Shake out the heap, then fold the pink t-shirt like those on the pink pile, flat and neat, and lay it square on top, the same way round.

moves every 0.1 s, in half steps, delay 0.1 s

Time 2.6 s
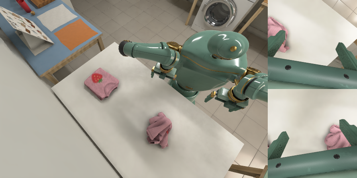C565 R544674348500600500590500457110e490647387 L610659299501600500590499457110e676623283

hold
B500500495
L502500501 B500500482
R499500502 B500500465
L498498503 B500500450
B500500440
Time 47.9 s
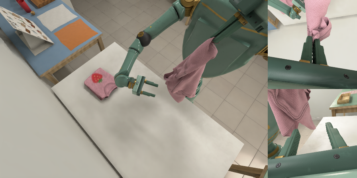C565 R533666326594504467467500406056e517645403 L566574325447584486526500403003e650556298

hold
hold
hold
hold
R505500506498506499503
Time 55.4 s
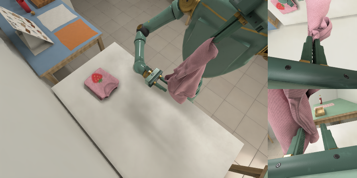C565 R550661328574496433433500426034e518659436 L566574325447584486526500403003e650556298

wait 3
R502496497500500500503
R503492492500500500496
R503492492
R502494494500500500496
R504494495
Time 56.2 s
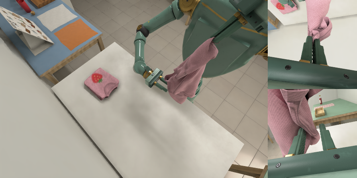C565 R550660326574496433433500426028e517658434 L566574325447584486526500403003e650556298

hold
hold
hold
R500498500500500500490
hold
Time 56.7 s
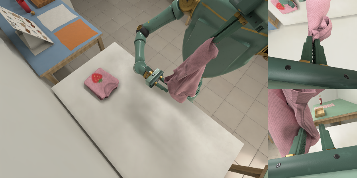C565 R550659326574496433433500426028e517658434 L566574325447584486526500403003e650556298

R503500500
hold
R502500501500500500491
hold
R502498501
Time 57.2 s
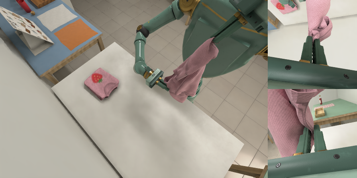C565 R550659326574496433433500426009e517658434 L566574325447584486526500403003e650556298

hold
R502500501500500500495
R502500501
hold
R502498501
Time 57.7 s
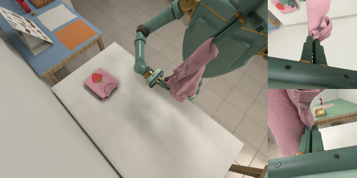C565 R551659326574496433433501426003e518658434 L566574325447584486526500403003e650556298

hold
hold
hold
hold
hold
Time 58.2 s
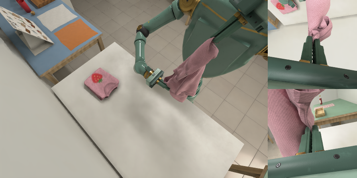C565 R551659326574496433433501426003e518658434 L566574325447584486526500403003e650556298

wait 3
R492492507502500504500 L505500494502500501500
R479484514507500508500 L506500485504498501500
R469476522512502514500 L509500477506498502500
R463470527517502518500 L510504473508496503500
R459464529518500519500 L511506468509496502500
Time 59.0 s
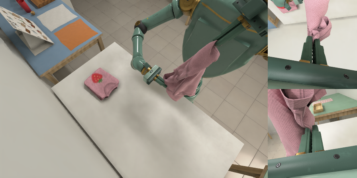C565 R546655329573506432432500427003e514653437 L567574322446584488527503404003e652557295

R460464527517500520500 L511508468509496502500
R461464526517502520500 L511508468508494503500
R463462527518502519500 L513510470508494503500
R465462524517502518500 L513512470509496502500
R467462521517502518500 L513512470509496502500
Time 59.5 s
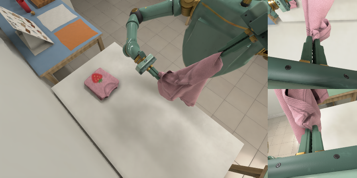C565 R535646336569530434430500428003e507636443 L570577313445583492532512406003e657562290

R472460517518500519500 L511514468509496502500
R476460515517500520500 L510514470508496503500
R482460511517502520500 L510516473508496503500
R484458508518502519500 L510516473508496503500
R486458505517502520500 L511516471509496502500
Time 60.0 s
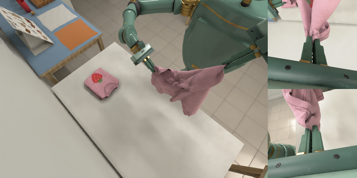C565 R528634341559554440429500429003e503620443 L573582304443582497535520409003e664570283

R490458503514502521500 L510516470509496502500
R492456501514504521500 L509520472508496503500
R492454501514504521500 L510524473508498503500
R492454501515504524500 L512524474508498503500
R492454501515504524500 L510526473507498500500
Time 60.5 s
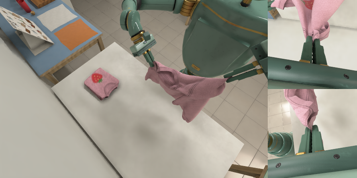C565 R525624341546571447427496431003e503610438 L575588297441581501537527411003e668576280

R493454502513504522500 L509530474507498500500
R493452502514504521500 L509532474508498503500
R492452501514504521500 L509534474508498503500
R493450502513502522500 L510536473508498503500
R493450502515502524500 L509538474506498502500
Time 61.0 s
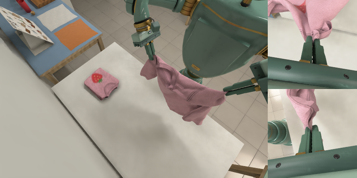C565 R523611342529585456426490433003e504596431 L578597290440580505538534414003e674584277

R492450504515504524500 L509538474507498500500
R493450502513504522500 L509540474509498502500
R493450502514504521500 L508542476508498503500
R496458502511504518500 L507534480506498502500
R498468503508502513500 L505524486504498501500
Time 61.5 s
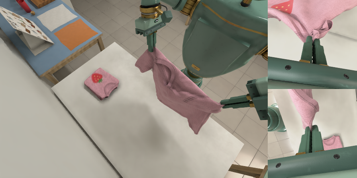C565 R521597342508594468427484434003e512578424 L580608283438578509539541417003e680593275

R498484503 L502512494
hold
hold
hold
R502498501
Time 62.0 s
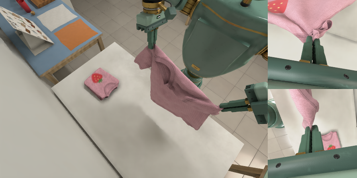C565 R521595342506595469427483434003e513575423 L580610282438578510539541418003e681594274

hold
hold
hold
hold
hold
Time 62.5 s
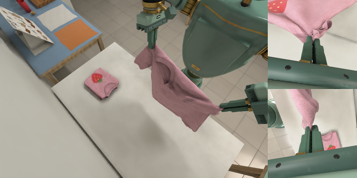C565 R521595342506595469427483434003e513575423 L580610282438578510539541418003e681594274

hold
hold
hold
hold
hold
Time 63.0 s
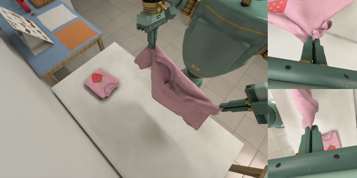C565 R521595342506595469427483434003e513575423 L580610282438578510539541418003e681594274

hold
hold
hold
hold
hold
hold
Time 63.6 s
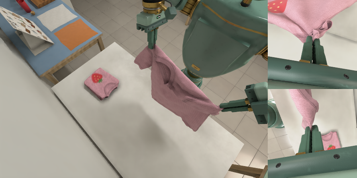C565 R521595342506595469427483434003e513575423 L581610282438578510539541418003e681594274

R508492496502502501500 L500518500500494500500
R516484492 L500538500501490498500
R527476487 L500560500501484496500
R532470484500500503500 L497574500501478496500
R533472482 L494578501501476496500
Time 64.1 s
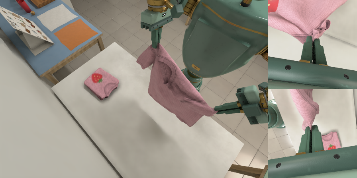C565 R525592340505595470427483434003e515573420 L580620282439579504548541422003e682597274

R532474484 L493576502501478496500
R529480484 L492568504502478494500
R528484486 L492562507505478494500
R528490486 L489558512508478493500
R528492486499500502500 L484556515510480493500
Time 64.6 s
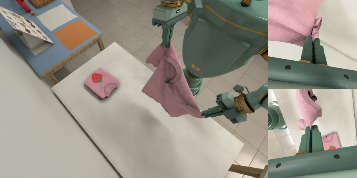C565 R533586336504595470427483434003e520568414 L578639283444583494565539435003e679602273

R525492486 L477554521512480494500
R524492488497502500500 L474552525514480495500e455508497
R523492489 L469548532515480494500
R523494489497500500500 L467542535515482494500
R521496488 L461540539512482494500
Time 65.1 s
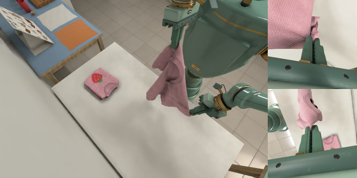C565 R540584332503595469427481435003e523566410 L570655290451587495579542456003e665606271

R520496490497500500500 L460536540512482494500
R515496494 L465526534511484496500
R512498497 L474516525508488499500
L488506513
L498502506501498498500
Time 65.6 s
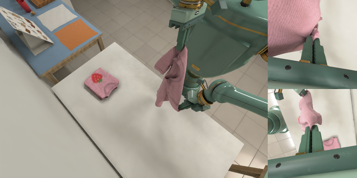C565 R543584330503595468427480435003e524566408 L561661297454589496585542469003e653609272

hold
L502498501500500500500
hold
hold
L503500500
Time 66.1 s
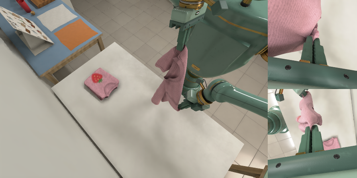C565 R543584330503595468427480435003e524566408 L562661297455589496585542469003e653609272

hold
hold
hold
hold
hold
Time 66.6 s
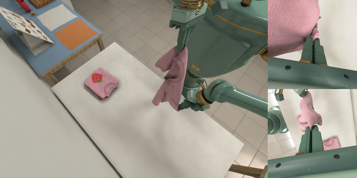C565 R543584330503595468427480435003e524566408 L562661297455589496585542469003e653609272

hold
hold
hold
hold
hold
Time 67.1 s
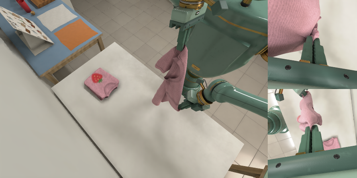C565 R543584330503595468427480435003e524566408 L562661297455589496585542469003e653609272

hold
hold
hold
hold
hold
hold
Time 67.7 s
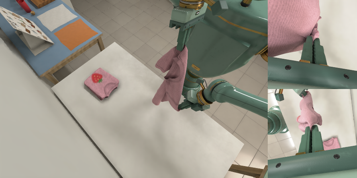C565 R543584330503595468427480435003e524566408 L562661297455589496585542469003e653609272

hold
hold
hold
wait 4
L500500500500500500540
L500500500500500500540
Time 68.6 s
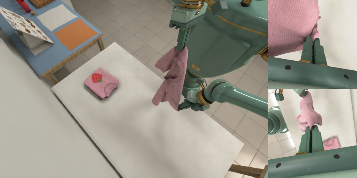C565 R543584330503595468427480435003e524566408 L562661297455589496585542469003e653609272

L502500501500500500533
hold
hold
hold
hold
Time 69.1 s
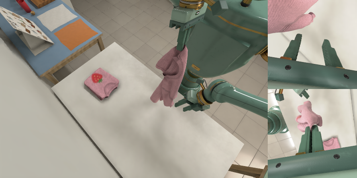C565 R543584330503595468427480435003e524566408 L562661297455589496585542469045e653609272

hold
hold
hold
hold
L507496498504496498500
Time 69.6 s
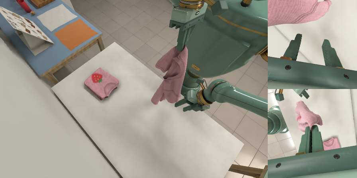C565 R543584330503595468427480435003e524566408 L562661297455589496585542469045e653609272

L513494492511490496504
L521492488516484492500
L526490485520480490500
L529490484523478489500
L531490485524478488500
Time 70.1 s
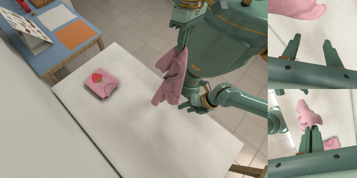C565 R543584330503595468427480435003e524566408 L567660294461592502591539486049e656609272

L528492489524478488500
L524492491523478489500
L524494495523478489500
L522494497523478489504
L519496502524480495500
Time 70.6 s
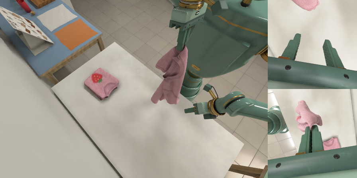C565 R543584330503595468427480435003e524566408 L574658292468593515594530514049e662609271

L512498504524482501500
L510498507524484508497
L510496507525484513500
L510496510525484516500
L510496510525484516500
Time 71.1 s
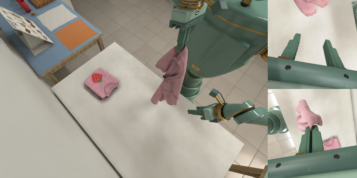C565 R543584330503595468427480435003e524566408 L577657294457585531588530538050e672616271

L510496510525486516500
L509496512525486516500
L509496512525484516500
R502498501499500502500 L512498511525484516500
L513498512525484516500
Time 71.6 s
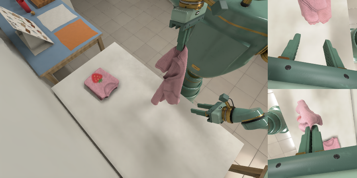C565 R543584330503595468427480435003e524566408 L579656296442570541577532555050e682621273

L513498512525486516500
L513498512524486518500
L513500512526484519500
L515500514527484517500
L515500514525486516500
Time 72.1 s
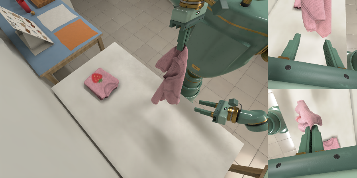C565 R543584330502594467427479435003e524566408 L583656300424547545561527574050e696626278

L516500515525486516500
R499500502 L516502515525484516500
L516502515525484516500
L516504515525484516500
L518506516525484516500
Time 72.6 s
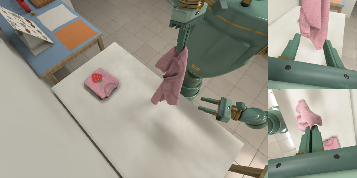C565 R543584330502594467427479435003e524566408 L587656304413527542547518586050e704628283

L518506516525484516500
L518506516525484516500e527530527
L518508516525486516500e525536531
L516508512519488514500
L513506510514490511500
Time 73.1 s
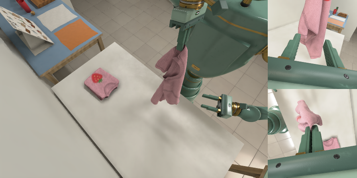C565 R543584330502594467427479435003e524566408 L591658308406505533533503594050e712635290

hold
L503500502
hold
L500500500
hold
hold
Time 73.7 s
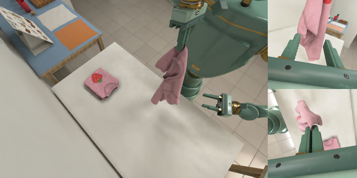C565 R543584330502594467427479435003e524566408 L593659308405500530530500595050e715640294

hold
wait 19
R502498501500508497500 L499498502
R502498501499516494500
R500498500502524491500 L497498500502502501500
R500500500501532488500 L496496502502504501500
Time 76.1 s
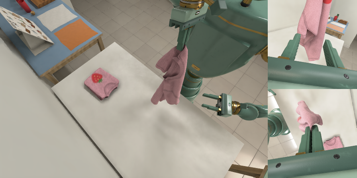C565 R543584330503595468419483443003e524566408 L592659309405500531531500595050e714640294

R500500500501536488500 L496496502502504501500
R499498502500534490500 L497496500500504500500
R502498501498534489500 L497498500500504500500
R502498501500534487500 L496498502500504500500
R500500500501534488500 L496496502499506502500
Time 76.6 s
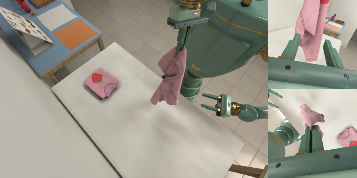C565 R543584330503594467404493473002e524566408 L591658309406499534534499594050e712640292

R500500500501536488500 L496496499500506503503
R502498501500536487500 L497496500
R500498503500534487500 L496496502500504500496
R500498503501534488500 L496496502500504500500
R500498500501534488500 L494496501500504500500
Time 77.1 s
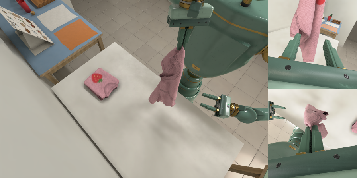C565 R543584330503595467400505505002e523567407 L590657309408498538538500592049e710640291

R500498500501536488500 L497496500502504501500
R502500501501536488500 L497496500502504501500
R502500501501534488500 L496496502499504502500
R502498501498534489500 L496496502499504502500
R500498500498534489500 L497498500500504500500
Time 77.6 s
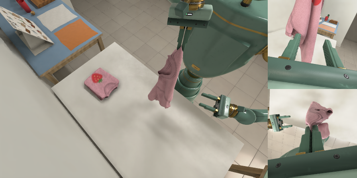C565 R543584330502595468407514535002e523567407 L589656309409497541541500591049e709640290

R499498502501534488500 L497496500500504500500
R500500503501534488500 L496496502502504501500
R502500501501536488500 L496496502502504501503
R500500500501536488500 L497498500500504500500
R502498501501534488500 L496496499499504502497
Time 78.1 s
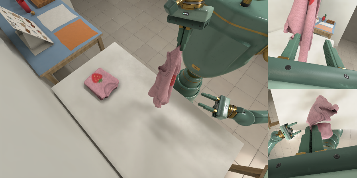C565 R543584330502595468428524565002e523568406 L588656309411496545545499589052e707641288

R502498501500534487500 L496496502500504503500
R500498500500534487500 L496496502502504501500
R499498502501534488500 L497496500500504500500
R502498501501534488500 L497496500500504500500
R502500501501536488500 L497496500500504500500
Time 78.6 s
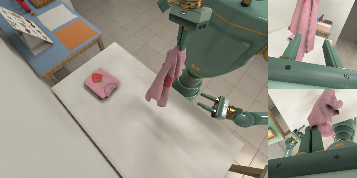C565 R543584330503595468453530583003e523569406 L587655309412495548548499588047e705642288

R502500501501536488500 L496496502500504500500
R502500501501534488500 L496498502502504501500
R500498500500534490500 L496496499500504503500
R500498500498534489500 L496496499499504502500
R502498501500534487500 L496496502500504500503
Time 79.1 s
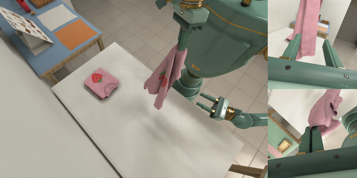C565 R543584330502594467489533594003e522570405 L586654309415494552552500586047e702643287

R500500503501534488500 L496496502500504500500
R500500503501534488500 L497496500502504501497
R502498501501536488500 L497498500502504501500
R500498500501536488500 L496496502499504502500
R500498500501534488500 L496496502499506502500
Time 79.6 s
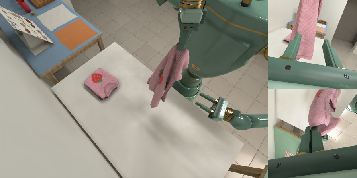C565 R543584330502595468524531592003e522570405 L584653309417493555555500584047e700643286

R502500501501532488500 L497496500
R502500501500528490500 L497498500500502500500
R502498501500520493500 L499498502500502500503
R500498503500510497500
L500498500500502500496
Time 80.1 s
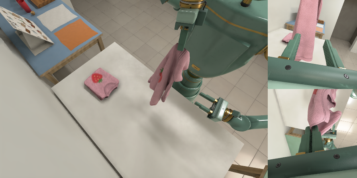C565 R543584330502595468546528584003e522571404 L584653309418493557557500582050e699644285

hold
hold
hold
hold
hold
hold
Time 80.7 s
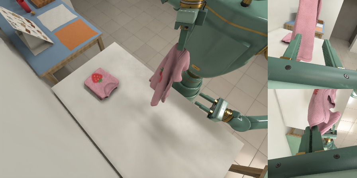C565 R543584330502595467546528584003e522571404 L584653309419493558558500582046e699644285

hold
hold
hold
hold
hold
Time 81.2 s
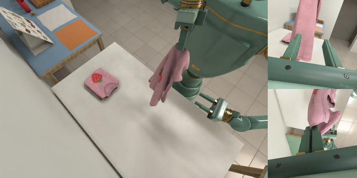C565 R543584330502595467546528584003e522571404 L584653309419493558558500582046e699644285

hold
hold
hold
hold
hold
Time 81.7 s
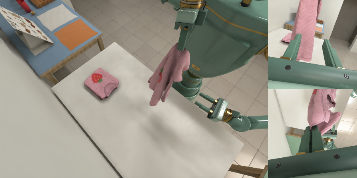C565 R543584330502595467546528584003e522571404 L584653309419493558558500582046e699644285

hold
hold
hold
hold
hold
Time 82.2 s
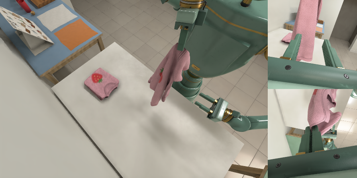C565 R543584330502595467546528584003e522571404 L584653309419493558558500582046e699644285

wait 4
R500498500500504497500 L500498503
R501498498500510497500 L498498506500498500500
R501500498501514496500 L495496506
R502500497502518494500 L495494506
R502498497500520493500 L496492509
